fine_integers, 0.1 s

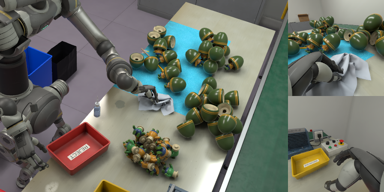R 638 -520 958, 47 33 -82, 58 -81 0, 50, tips 13 8 104, 20 70 106, 5 71 105, -8 33 55, -18 33 50. L 781 115 766, 58 -4 -81, -16 -98 -7, 0, tips 11 -35 105, 22 -41 105, 6 -46 106, -8 -34 55, -18 -33 50. Camera 1159 -1114 1959, -25 70 -67, 90 43 11
63813,-52000,95783,-26977,-8655,-8524,4988,1251,810,10431,1979,7046,10557,512,7071,10541,-823,3324,5532,-1828,3265,5018,78101,11492,76624,-29631,2787,-9556,0,1121,-3495,10541,2179,-4130,10522,557,-4648,10632,-837,-3426,5495,-1815,-3311,5028

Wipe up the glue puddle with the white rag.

63885,-52010,95742,-26977,-8651,-8515,5018,1262,871,10430,1977,6989,10557,508,7048,10539,-823,3324,5537,-1813,3266,4965,77918,11271,76965,-29703,2770,-9467,0,1231,-3781,10432,1968,-4098,10512,566,-3893,10534,-839,-3424,5498,-1785,-3272,4989
